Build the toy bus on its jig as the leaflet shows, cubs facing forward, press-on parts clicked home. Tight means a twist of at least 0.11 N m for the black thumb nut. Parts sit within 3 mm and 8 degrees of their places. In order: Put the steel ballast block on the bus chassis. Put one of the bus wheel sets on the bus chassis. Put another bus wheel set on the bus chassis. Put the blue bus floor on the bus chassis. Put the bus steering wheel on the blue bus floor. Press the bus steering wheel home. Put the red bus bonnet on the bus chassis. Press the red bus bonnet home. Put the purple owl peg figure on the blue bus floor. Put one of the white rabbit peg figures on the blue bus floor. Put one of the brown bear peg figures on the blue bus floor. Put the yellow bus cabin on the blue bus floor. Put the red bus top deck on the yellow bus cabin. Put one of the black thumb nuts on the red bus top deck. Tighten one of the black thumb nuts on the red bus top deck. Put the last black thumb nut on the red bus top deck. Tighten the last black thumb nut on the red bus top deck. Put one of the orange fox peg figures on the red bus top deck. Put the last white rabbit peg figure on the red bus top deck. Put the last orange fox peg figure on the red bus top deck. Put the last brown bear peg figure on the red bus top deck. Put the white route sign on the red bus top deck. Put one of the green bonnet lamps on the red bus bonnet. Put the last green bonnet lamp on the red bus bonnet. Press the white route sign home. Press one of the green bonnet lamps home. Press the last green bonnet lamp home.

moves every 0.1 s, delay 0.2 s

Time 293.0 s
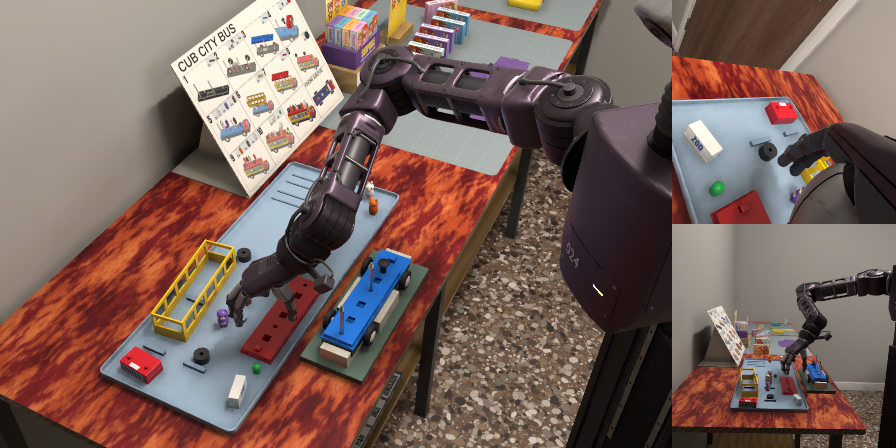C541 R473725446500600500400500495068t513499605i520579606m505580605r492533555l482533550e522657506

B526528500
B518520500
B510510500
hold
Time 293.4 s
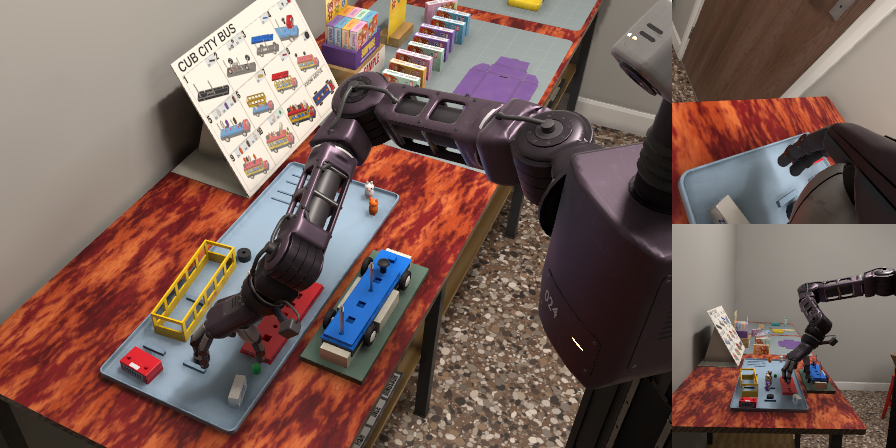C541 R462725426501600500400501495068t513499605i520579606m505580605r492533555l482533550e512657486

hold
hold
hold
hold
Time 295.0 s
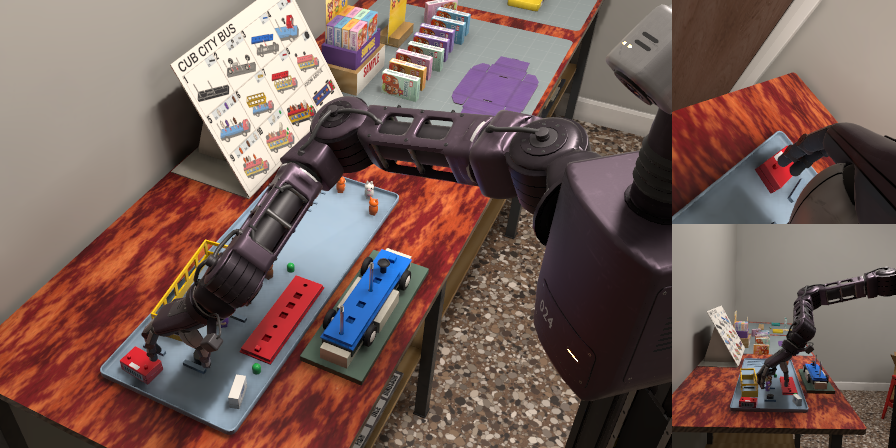C541 R439730435500600500405500532068t513499605i520579606m505580605r492533555l482533550e503662473

R470506514501515501500
R483503508501510501500
hold
R500499500
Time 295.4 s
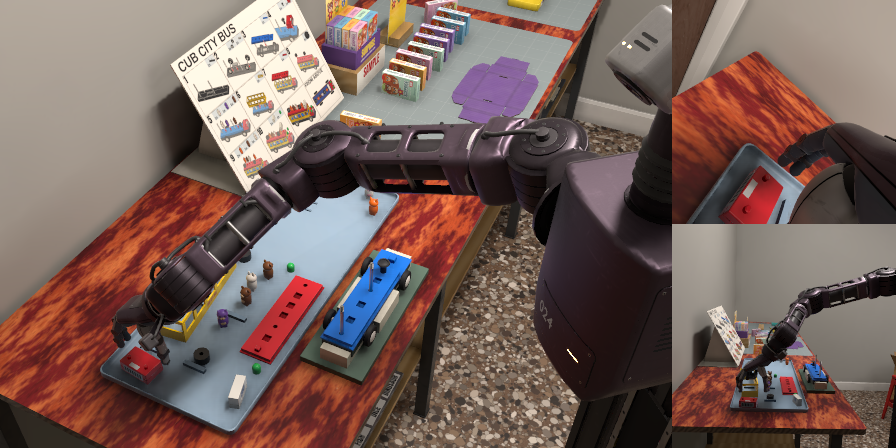C541 R426734441501600500415501553068t513499605i520579606m505580605r492533555l482533550e498664463

hold
hold
R502512499
R503524500500501500500
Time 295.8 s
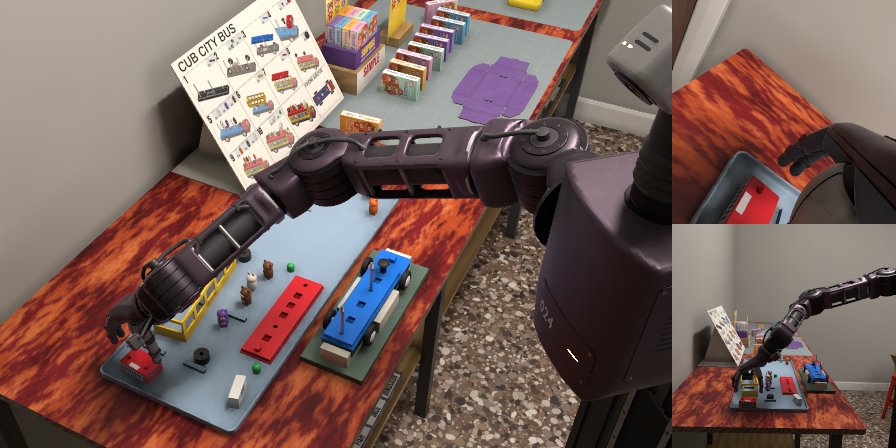C541 R425734442500600500416500554068t513499605i520579606m505580605r492533555l482533550e498664463

R503527500
R501519501
R501510500
hold
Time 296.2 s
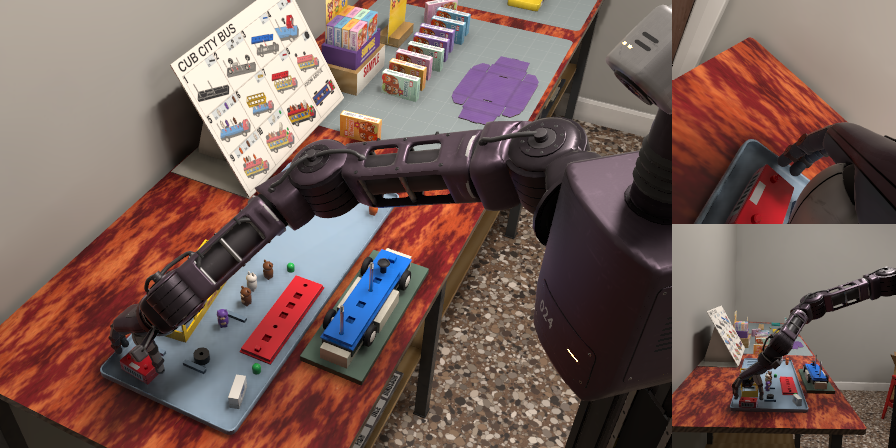C541 R425742442500600500417500555068t513499605i520579606m505580605r492533555l482533550e499669459

hold
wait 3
R502498499
hold
hold
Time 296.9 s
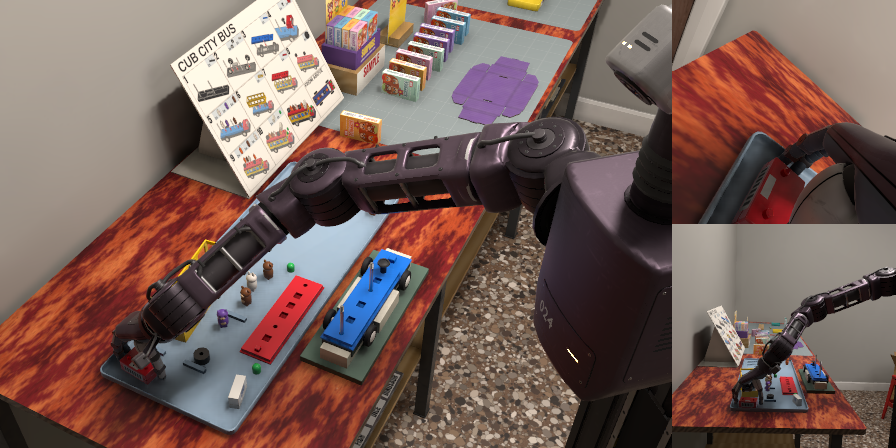C541 R425744442500600500417500555068t513499605i520579606m505580605r492533555l482533550e499670459

R501499500
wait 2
Rt500504500i500497500m500495500
hold
Rt500504500m500495500
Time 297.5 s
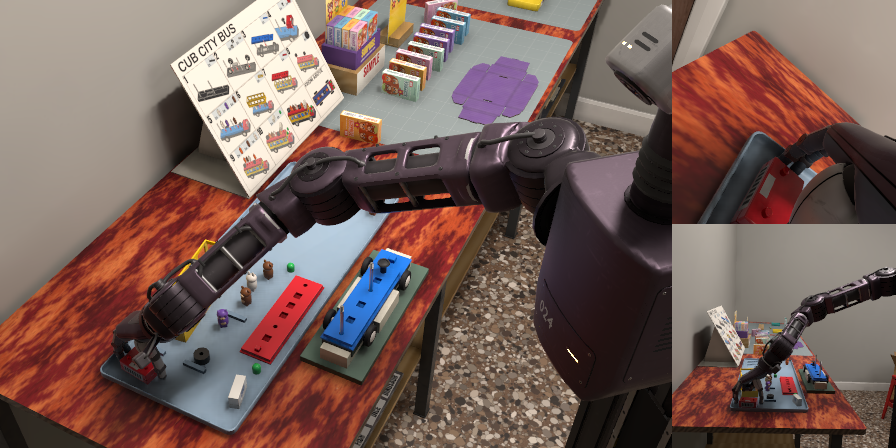C541 R426743442500600500417500555066t513500605i520578606m505579605r492533555l482533550e499669459

Rt500504500i500497500m500495500
Rm500495500
Rt500504500i500497500m500495500
Ri500497500m500498500
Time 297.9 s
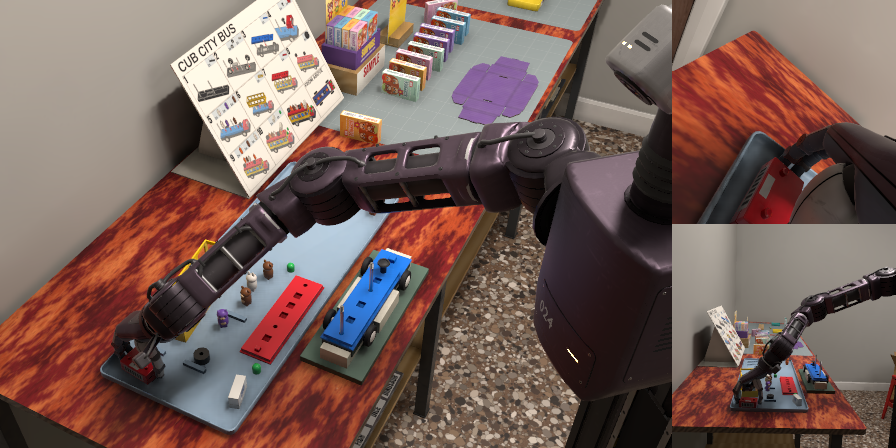C541 R426743442500600500417500555056t513505605i520574606m505572605r492533555l482533550e499669459

Rt500499500m501500500
Ri500497500
hold
Ri500497500
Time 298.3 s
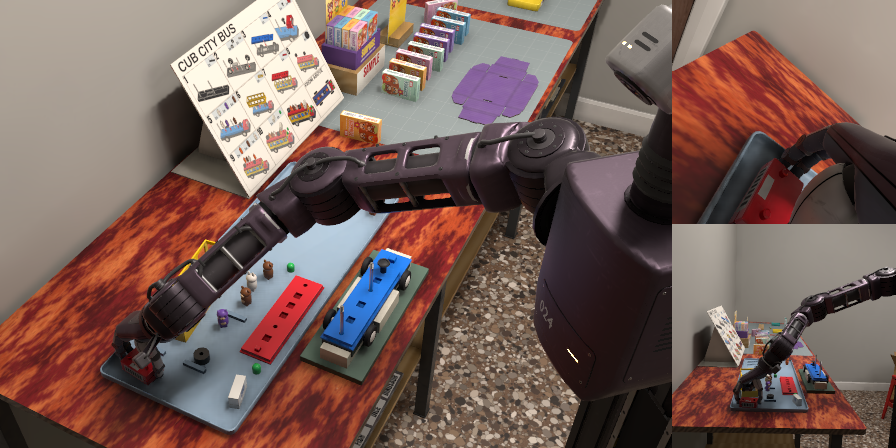C541 R426743442500600500417500555055t513504605i520572606m505572606r492533555l482533550e499669459

Ri500501500m499499500
Rt500509500i499498499m499495499r500500499
Rt501518499i499493499m499491498r500500497l500500498
Rt501522498i499490499m500490498
Rm500490498l501500498
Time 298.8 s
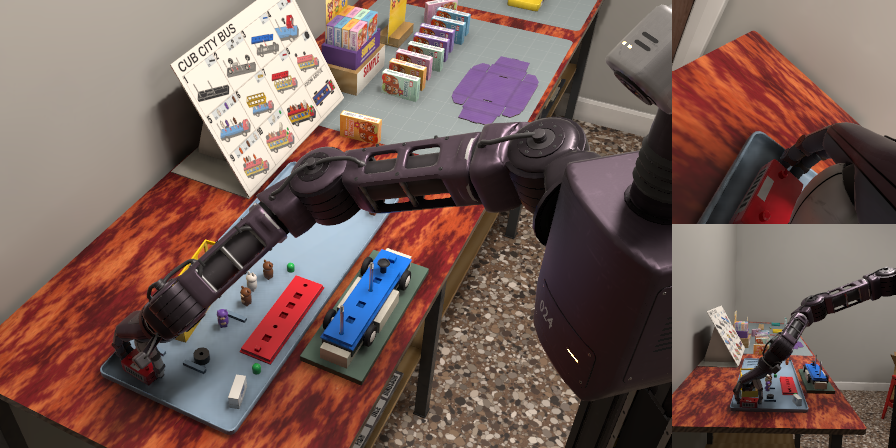C541 R426743442500600500417500555053t513505605i520571605m505570605r492533555l482533550e499669459

R502495500500498500500t500522497i499488499m500488498r500500498l501500498
R505488500500495500500r500500498
R510483501500487500500r500500498l500500498
R518481501500475500500t501522497r500500498l500500498e513482538
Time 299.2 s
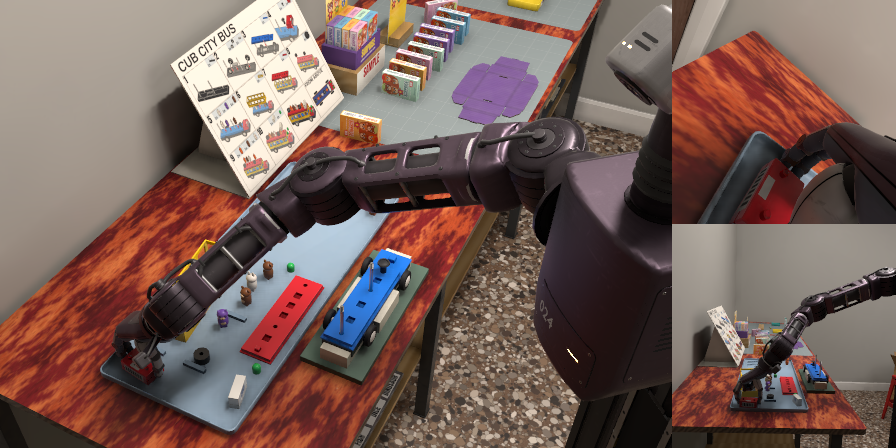C541 R426743442500600500416500554051t513506605i520570605m505570605r492533552l483533547e499668461

R523482502500466500500e518479543
R526483503500462500500r500501498l500501498e521479542
R526484502500462500500e521481536
R526485502500462500500e521481532
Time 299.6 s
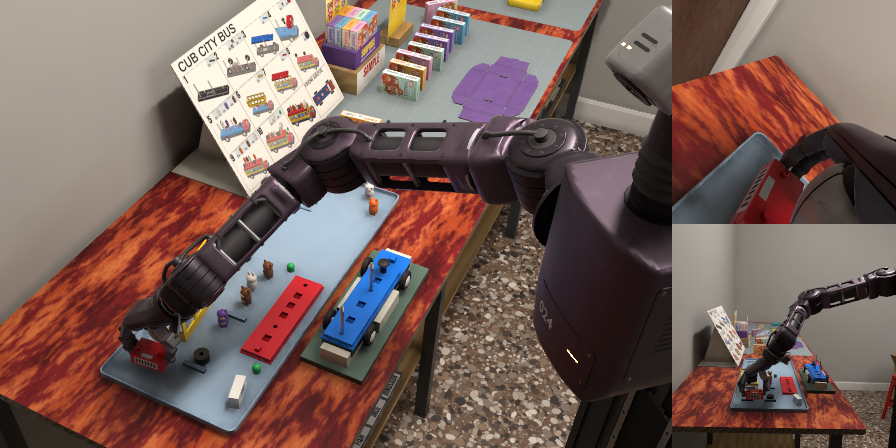C541 R432736443500600500402500522050t512506605i520570605m505570605r492533550l483533545e505661476

R526485502500463500500r499501499l500501499e518481526
R526485502500462499500
R524486502500465500500
R521488502499469500500
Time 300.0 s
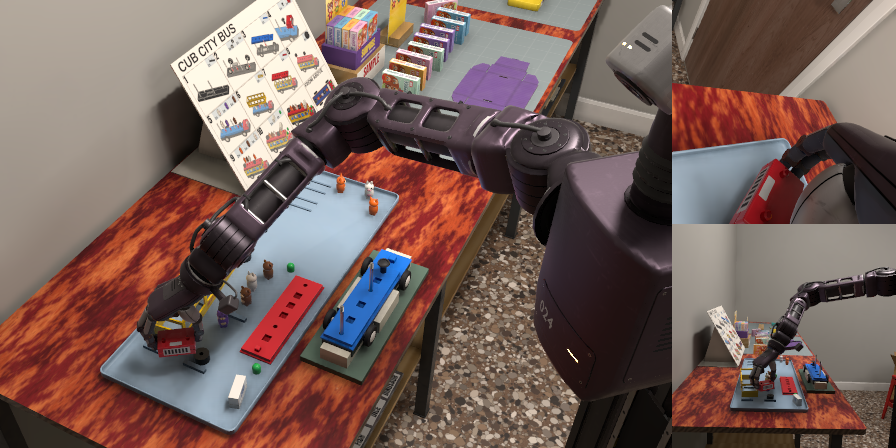C541 R442730444500600501404500472050t512506605i520570605m505570605r492535548l482534543e513654487

R515492501499477500500r500501499
R507495500
R502498499
hold
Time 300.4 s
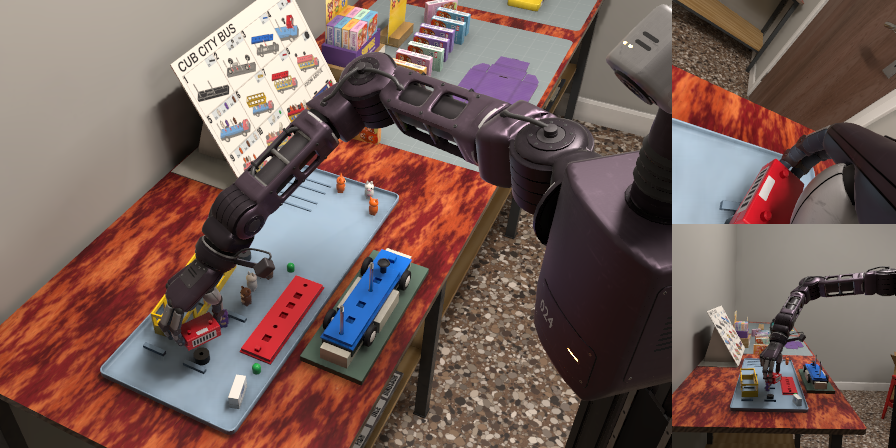C541 R449726445499600500421500438050t512506605i520570605m505570605r491535547l482535543e516650491

hold
hold
B500500499
B498498491
B496495476
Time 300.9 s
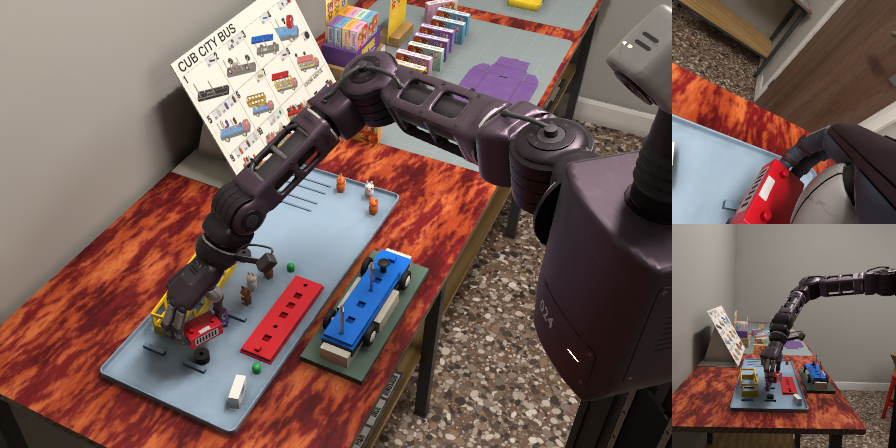C541 R449726445500600500422500438050t512506605i520570605m505570605r492536547l482535543e516650491

B493492457
B491490443
B489488433
B489487430
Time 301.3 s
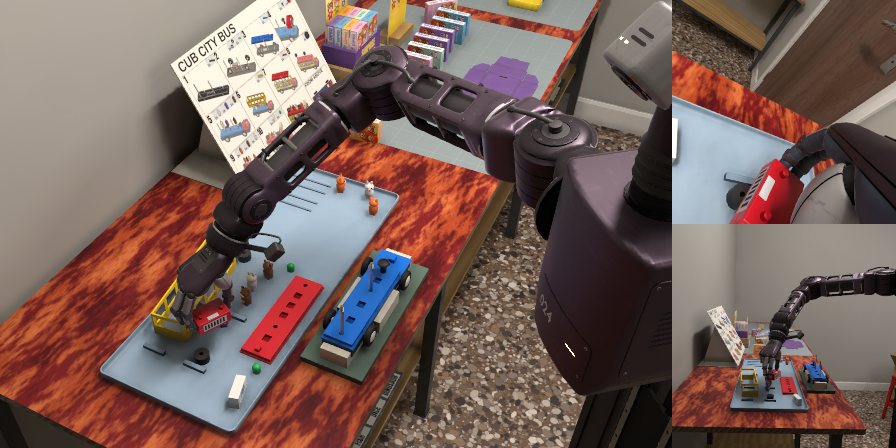C541 R455726459500600500417500445050t512506605i520570605m505570605r492536547l482535543e528650502

B489487429
B490488438
B492491449
B494494465
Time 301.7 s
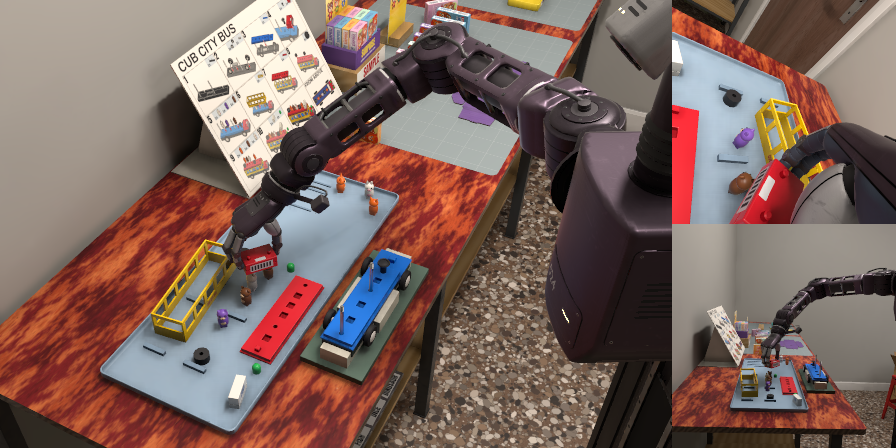C541 R473726492500600500407500462050t512506605i520570605m505570605r492536547l482535543e553650519

B497497482
hold
hold
hold
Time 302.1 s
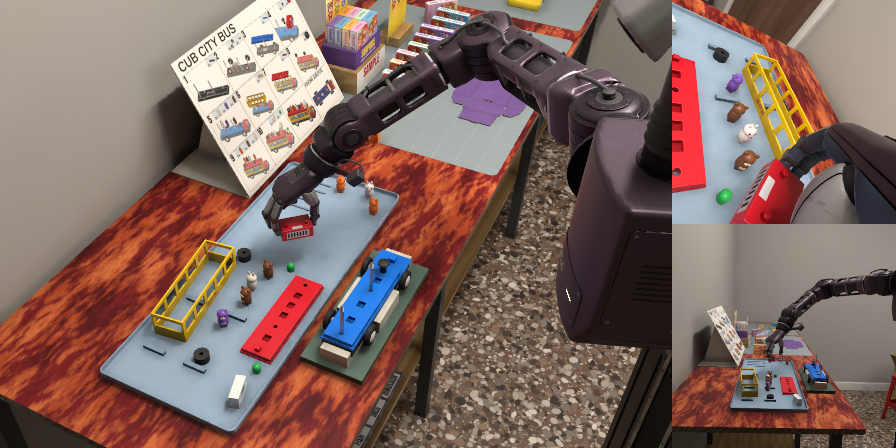C541 R484726504500600500404500470050t512506605i520570605m505570605r492536547l482535543e562650523

hold
hold
R507494497500490500500
R514489495500479500500
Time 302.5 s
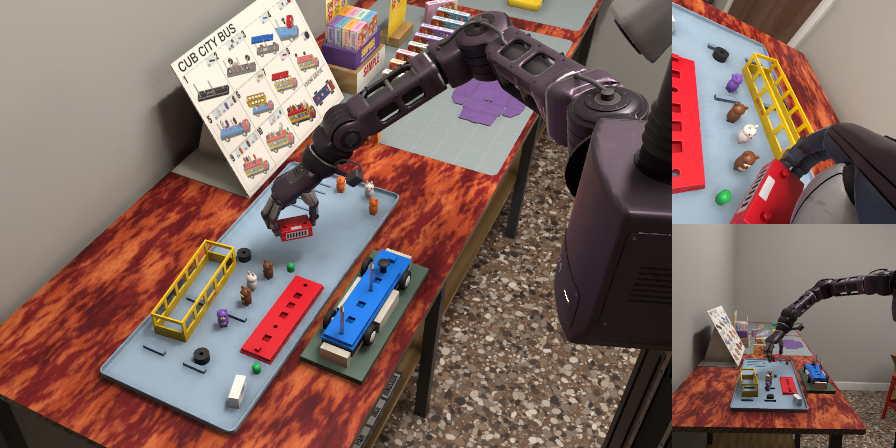C541 R483726504500600500405500470050t512506605i520570605m505570605r492536547l482535543e562650523

R521488494500469500500
R524491493500464500500
R524494492500461500500
R525495492500459500500
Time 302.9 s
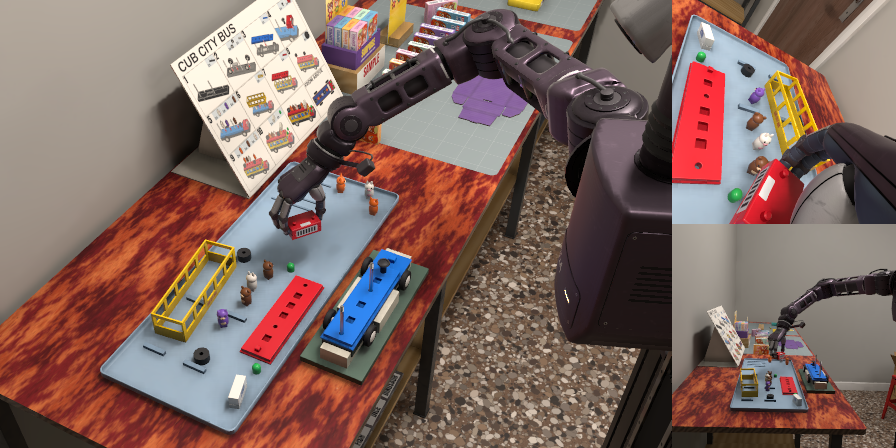C541 R489723503500600500417500444050t512506605i520570605m505570605r492536547l482535543e566650524

R525497492500460500500
R525498493500459500500
R525499493500460500500
R525498493500460500500e490501497
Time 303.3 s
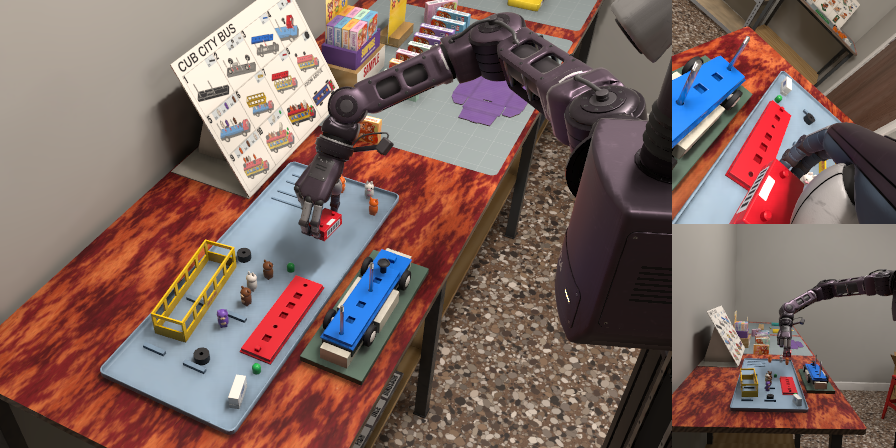C541 R497721500499600500452500412050t512506605i520570605m505570605r492536547l482535543e567651524

R525499492500460499500e490499497
R525499492500460499500e490499497
R525499493501460499500e490500497
R525499493501460500500e490495497
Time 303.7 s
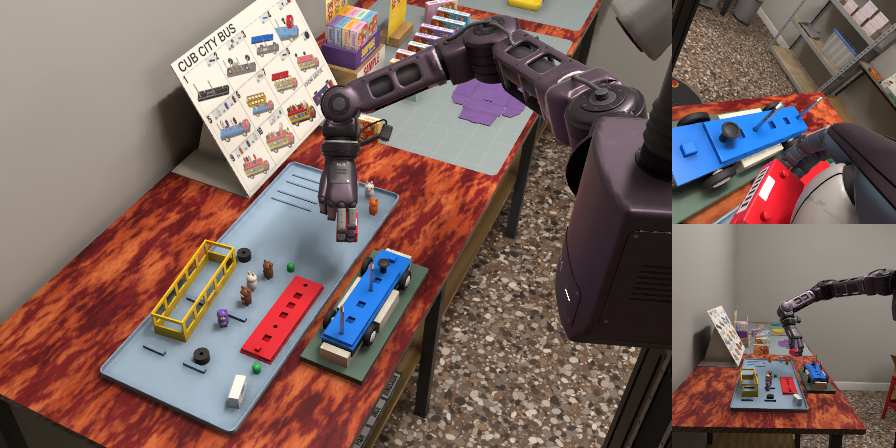C541 R508721497499600499511499401050t512506605i520570605m505570605r492536547l482535543e563652523

R525500492501460500500e487485497
R525502492500461500500e483478496
R525504493500461499500e482479495
R524508494500463499500e486486495
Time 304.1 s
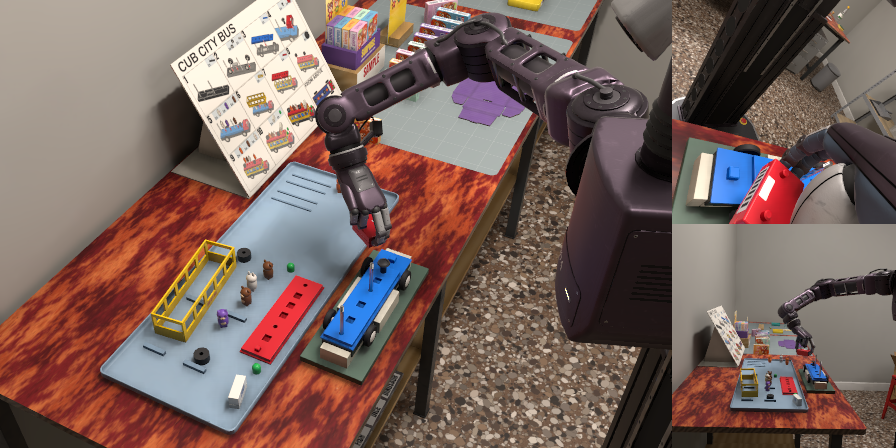C541 R518721494499600500561500421050t512506605i520570605m505570605r492536547l482535543e558647522

R517517495501475500500e488498495
R508523497501489500500e490506495
R502518499e492507496
hold
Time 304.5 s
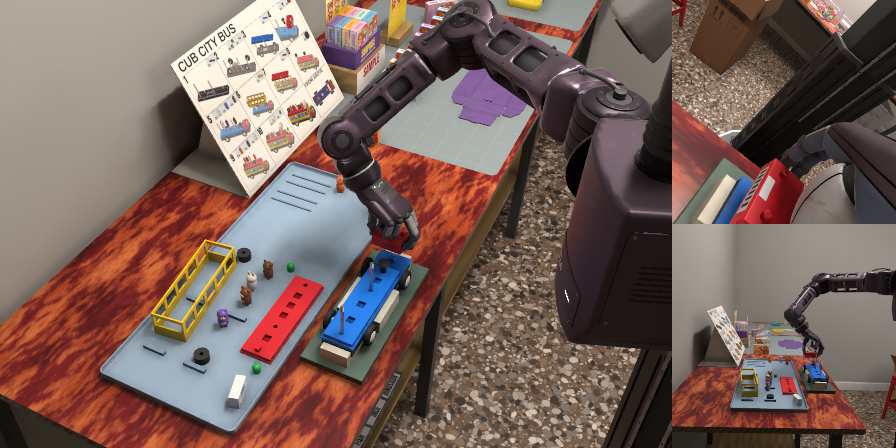C541 R525724493500600500587500451050t512506605i520570605m505570605r492536547l482535543e554644520

R500500499500500500500
hold
hold
R501502498
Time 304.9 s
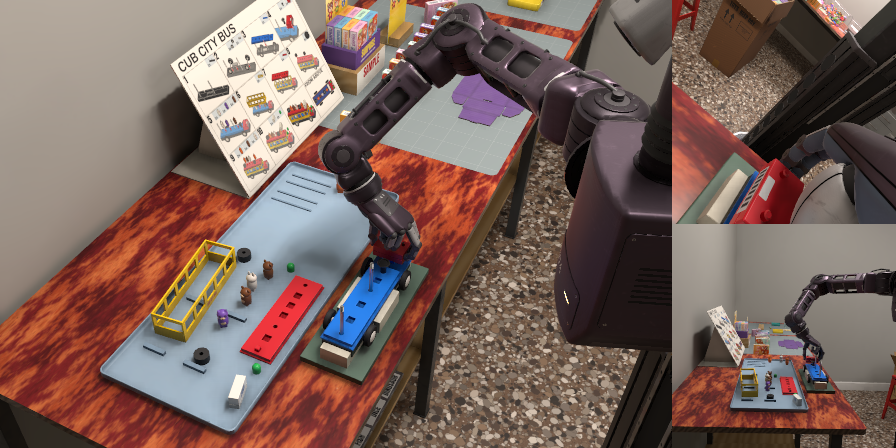C541 R526729493500600500589500454050t512506605i520570605m505570605r492536547l482535543e552645519

R501504497500499500500
R502506497
R501505498500499500500
R501506499
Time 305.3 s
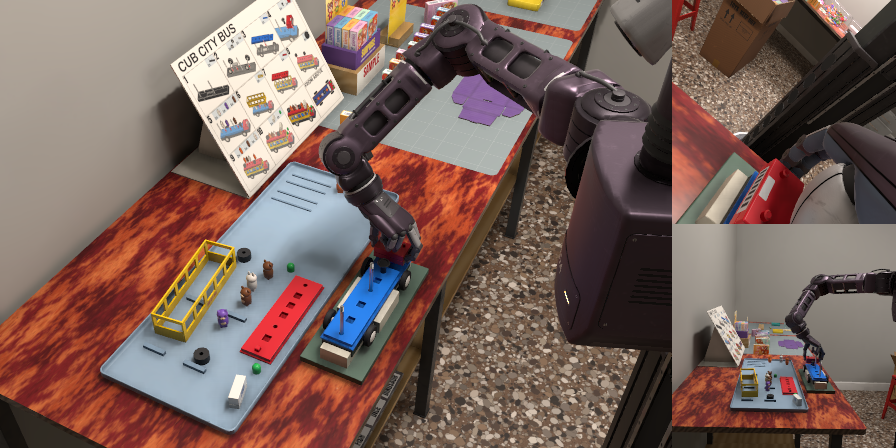C541 R526730492500600500589500454050t512506605i520570605m505570605r492536547l482535543e551646519

R500506499
hold
hold
hold
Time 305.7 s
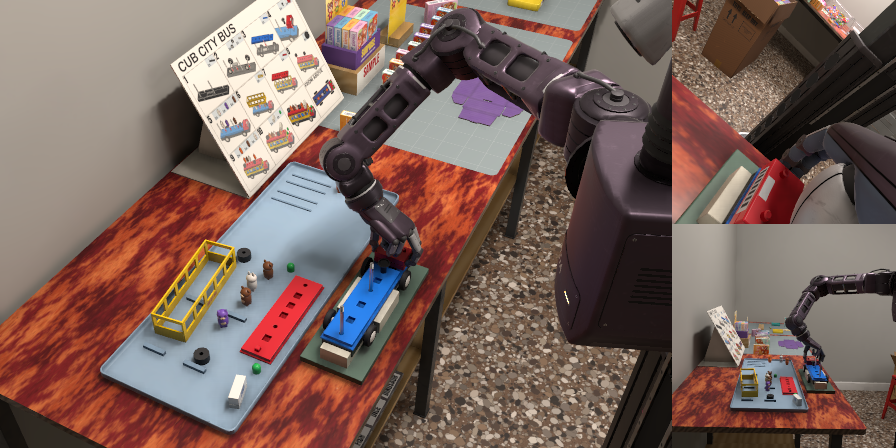C541 R526733492500600500589500455050t512506605i520570605m505570605r492536547l482535543e551647518

hold
Rt501511500i500495500m500494500
R501499499t501500500i500499500m500499500
Rt500498500i500502500m500502500
R500498499t500496500i500504500m500504500
R500494499t500495500i500508500m500508500r500500501l500500501
R501488499t500497500i500506500m500506500r500497503l501498502
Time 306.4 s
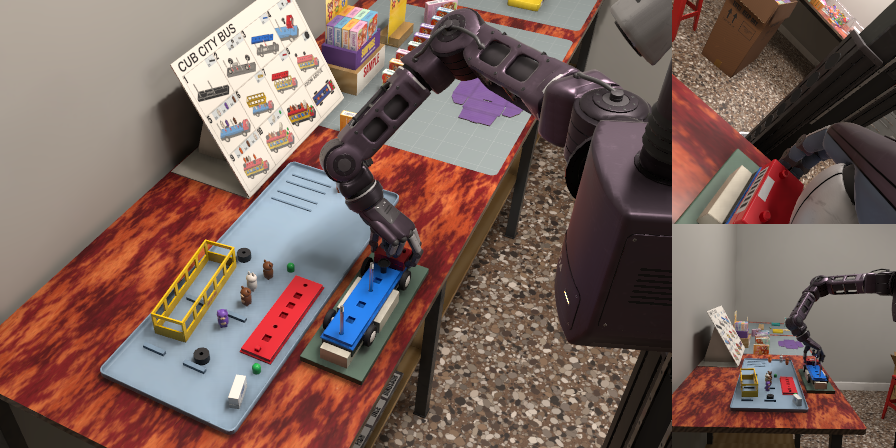C541 R526732492500600500589500455055t513504604i520571605m505571605r492536547l482535543e551647519

R509484496500498500500t500499500r500499505l500499504
R516483493500497500500r500499503l500499503
R522491491500496500500t500501500r500500502
R521500491500496500500r500500502l500500501
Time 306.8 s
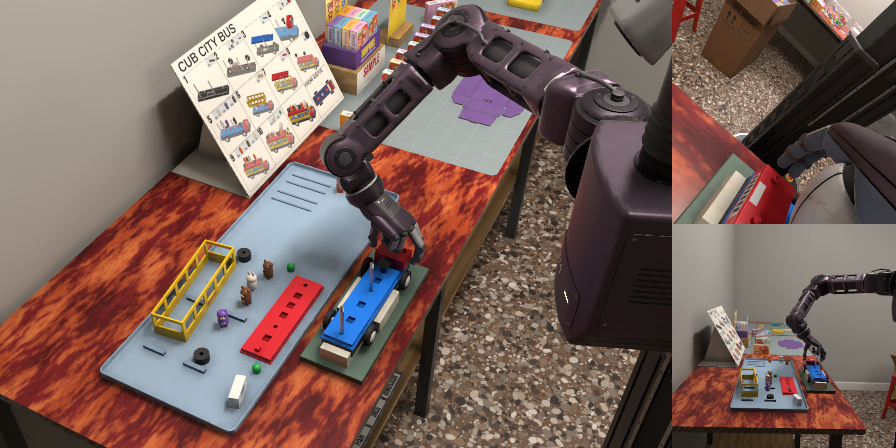C541 R528728491500600500590500456065t513500605i520578605m505578605r492534551l482533546e555645521

R515507493l500500501
R506509497r500500502l500500501
R501509499r500500502l500500501
R500508499l500500501e496502498
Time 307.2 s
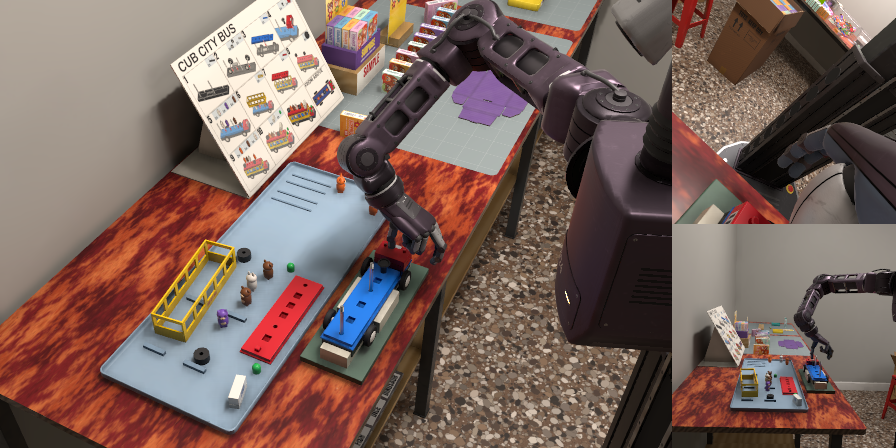C541 R535728489500600500592500460064t513501605i520578605m505578605r492534553l482533547e557645522

R500510499r500500502l501500501e493500497
R500511500r500500501l501500501e494504497
R499512501l500500501e494506497
R499513501t499504501l500500501
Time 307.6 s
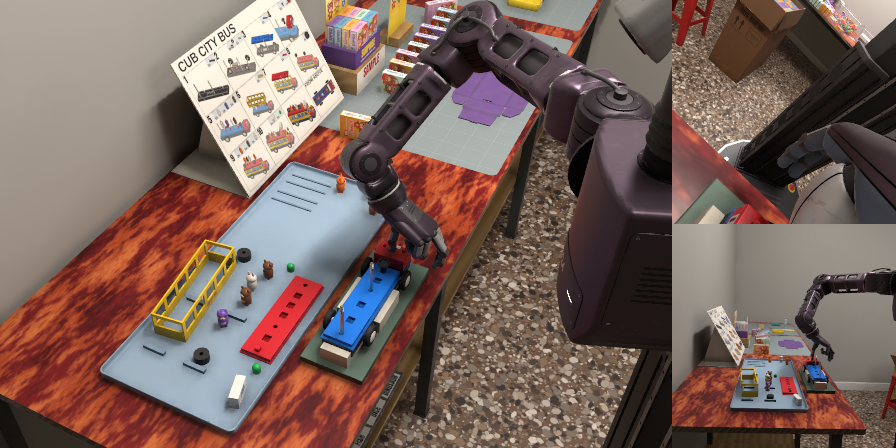C541 R535729488498600501591502460067t513498604i520578605m505578605r492534555l482533549e557645521

R499514501t499505501
Rt499507501
R498514502
R498513502t499510501
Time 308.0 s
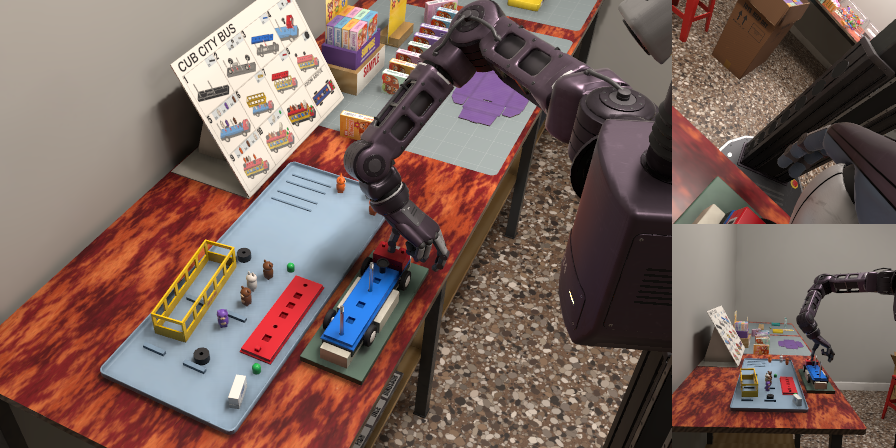C541 R535730488496600502591505460069t513496604i520578605m505578605r492534555l482533550e557645522

R499508502t499510501
R499503502t499511501
R499497501t499511501
R500493500t500511501
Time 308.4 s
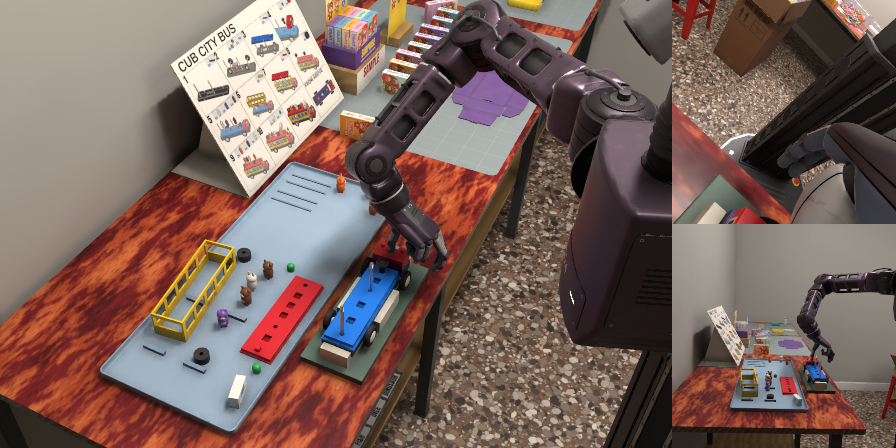C541 R535730488495600502591505460067t512498604i520578605m505578605r492534555l482533550e558645522

R501493498
R501495498t501499500
Rt500494500
hold
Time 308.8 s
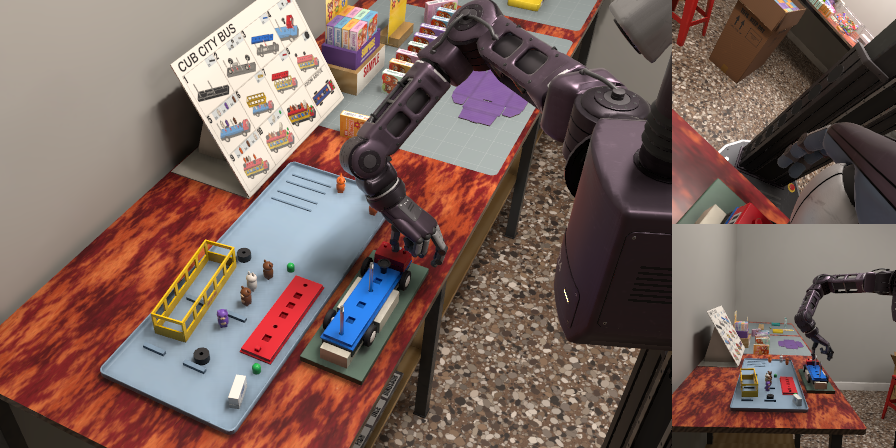C541 R535728489499600500592501460057t512508605i520578605m505578605r492534555l482533550e557645522

Rt500496500
hold
hold
R500500499
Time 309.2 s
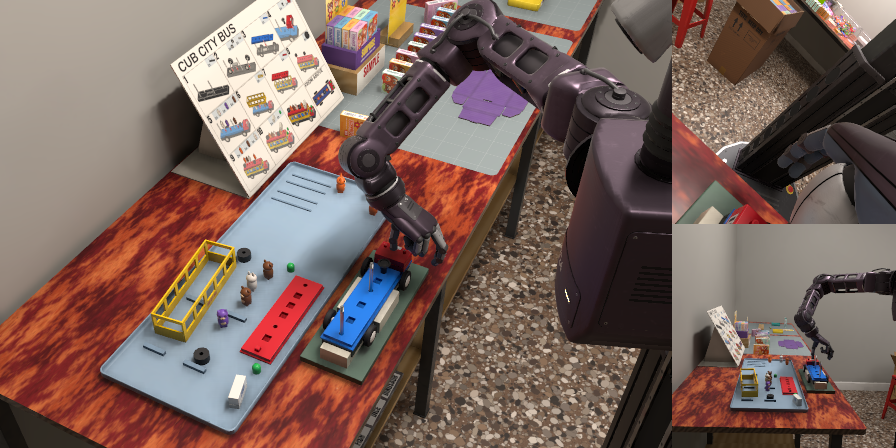C541 R535728489500600500592500460063t512502605i520578605m505578605r492534555l482533550e557644522

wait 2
R499485498500501500500t500509500i500488500m500488500
R495469497500504500500
R482459494500513500500t500509500i500489500m500488500
R469462490500523500500t500508500
R455477486500532500500t500508500i500495500m500495500e483488492
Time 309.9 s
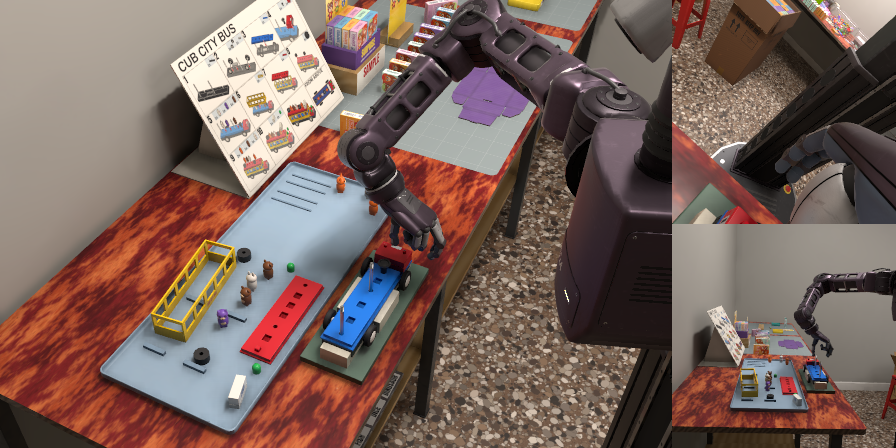C541 R534722488500600500591500458048t512508605i520569606m505569606r492534555l482533550e559643523

R447494483500538500500t501502499m500496499e475492489
R442506482500541500500t500502500m500498500
R442510482500542500500t501506498i500497499m500497499
R443511482500543500500t501514497i499494498m500494498r500500498l500500498
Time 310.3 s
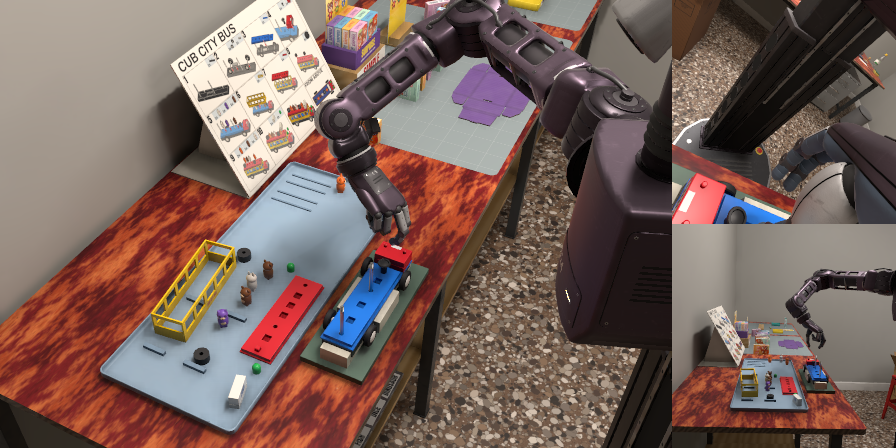C541 R516713483500600500562500422033t513516605i520562605m505561605r492534555l482533550e551639519

R444512482500542501500t500501500i500501500m500501500r499500500l500500501
R443512482500542501500t499496501i500502501r500500501l500500501
R442512482501543501500r500500501e481515486
R443512482501543501500
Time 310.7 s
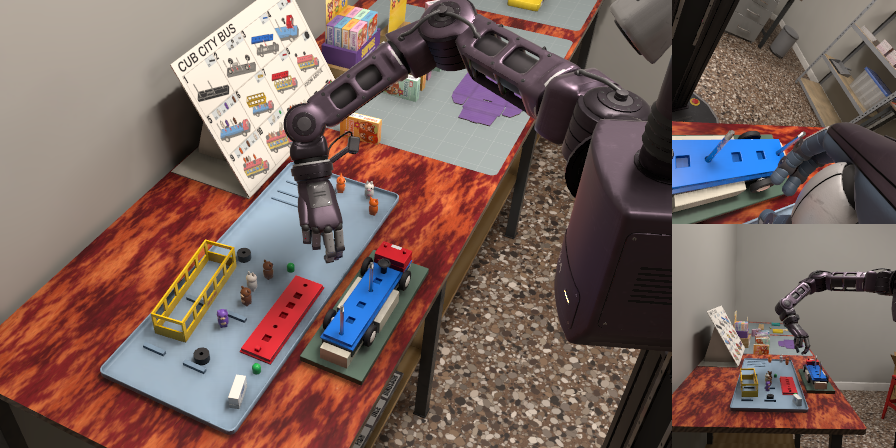C541 R493717476501600499510499401024t513523604i520559605m505559604r491534555l482533549e542643514

R443512481500543501500
R444514482500541501500
R447519483501539501500
R459525486501531501500
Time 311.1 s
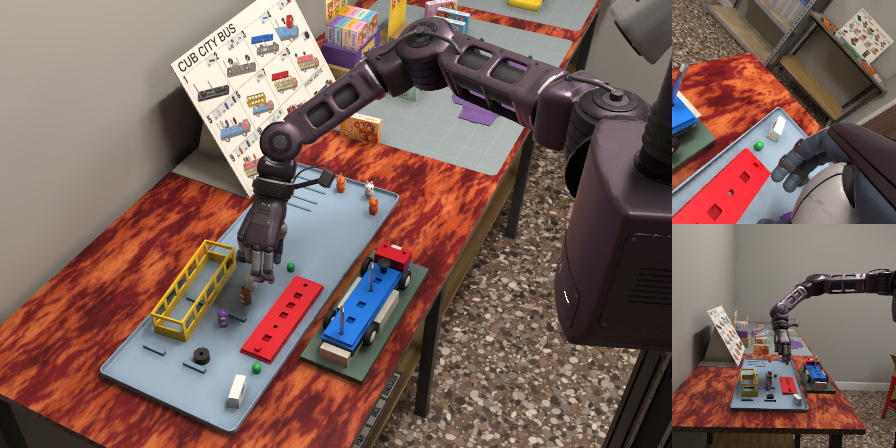C541 R470721469501600499454500411030t512518604i520561605m505561605r492534556l482533550e533647505

R472528490501522502500
R487521495500511502500
R496510499
hold
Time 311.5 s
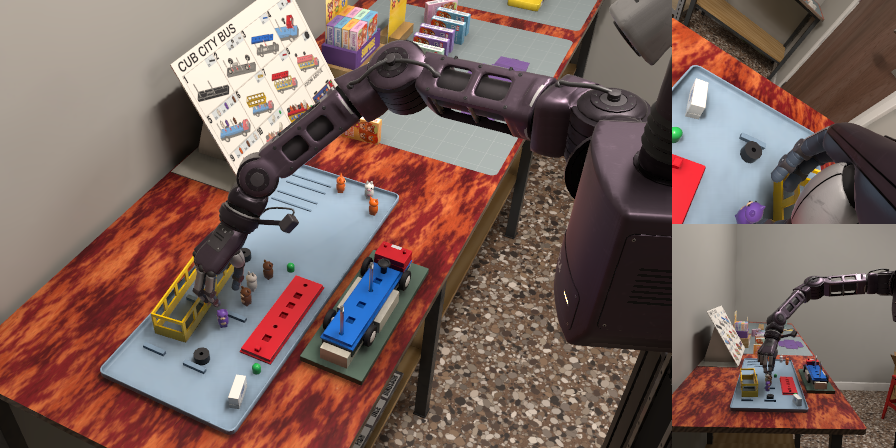C541 R456729465501600499426500433030t512518604i520561605m505561605r492534556l482533550e526650497

R501500499501500500500
hold
hold
hold
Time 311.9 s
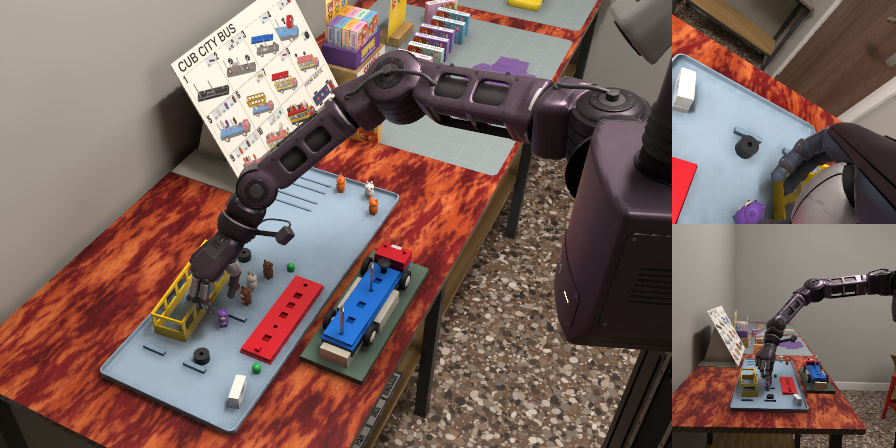C541 R454732464500600500423500436030t512518604i520561605m505561605r492534556l482533550e525652495

R502512500501501500500
R502524501501502501500
R502527500
R501519500
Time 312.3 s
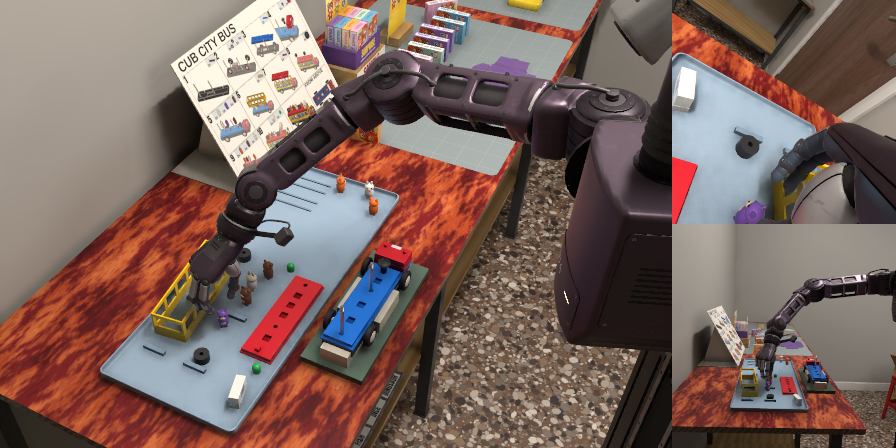C541 R455735465500600500423500436030t512518604i520561605m505561605r492534556l482533550e525655494

R501510500
hold
R501499499500500500500
hold
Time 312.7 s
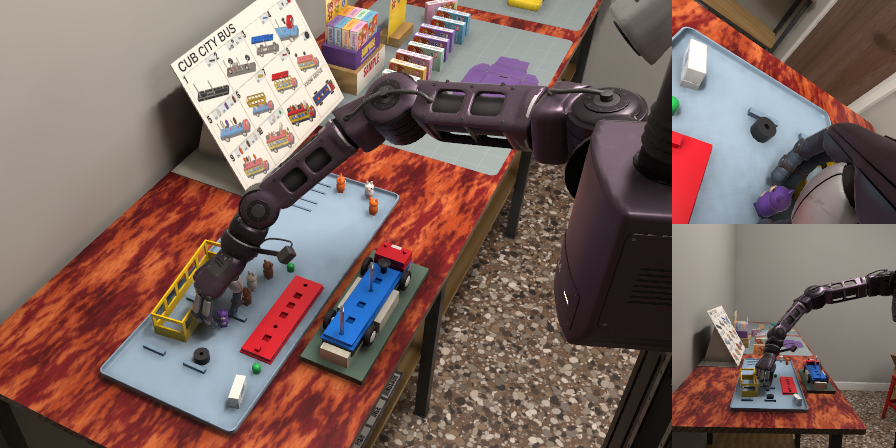C541 R455742465499600501422500437030t512518604i520561605m505561605r492534556l482533550e525660493

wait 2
Rt500505500i500495500m500495500
hold
Rt500505500i500494500m500495500
Rt500504500i500494500m500495500
Rt500504500i500494500m500495500
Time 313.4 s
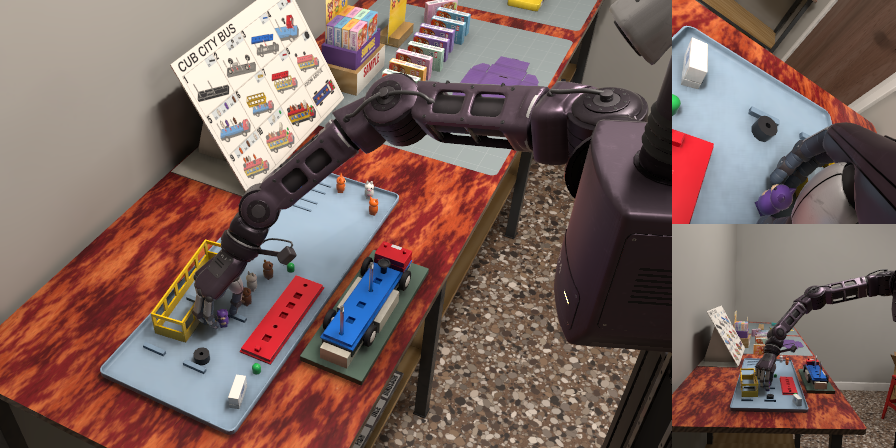C541 R455742465500600500422500437022t512522604i520557605m505557605r492534556l482533550e525660493

Rt500504500i500494500m500495500
Rt500502500m500495500
Rt500499500i500499499m500495500
Rt501503499i500497499m500499499
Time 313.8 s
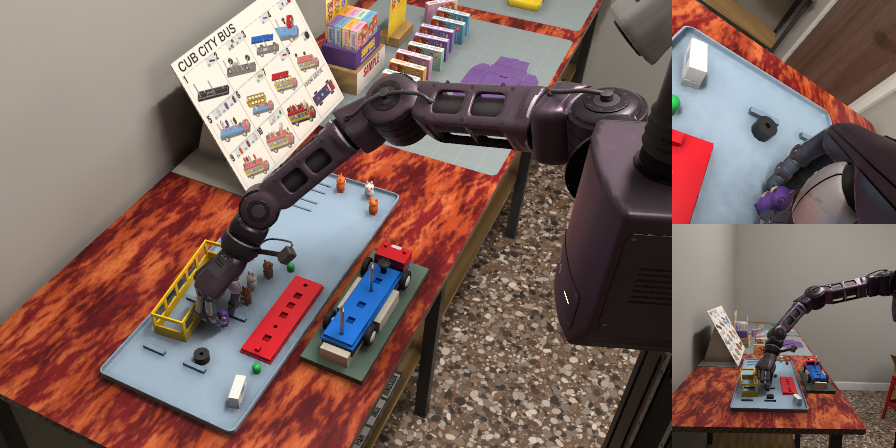C541 R455742465499600500422500437013t512525605i520551606m505551605r492534556l482533550e525660493

Rt501509498i499495499m500499499r500500499l501500499
R501498499500499500500t501509498i499496499m500500499r500500497l501500498
R504491499500496500500t501507498m500499499
R509483499500490500500m500498499l500500498
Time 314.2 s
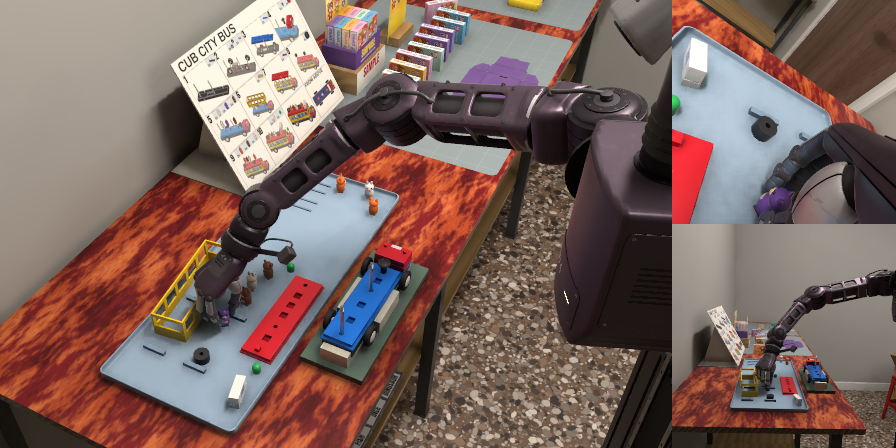C541 R455742465500600500422500437012t512525605i520550606m505550605r492534555l482533550e525660493

R518480499500478500500r500500498l500500498
R527483499500467500500t501506499r500500498l500500498
R532488499500460500500t501507499i499495499m500497499e509502510
R533490499500459500500r500501498l500501498
